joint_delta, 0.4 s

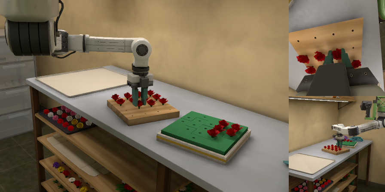R joints -60 78 92 97 -78 -89 68, 787 70 56, 0 0 -100, -96 27 0, 28. Torso joints 333. Base. Camera 9 -755 484, 66 67 -33, 73 -69 4

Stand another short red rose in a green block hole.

R518541467507455472470499 B500500500
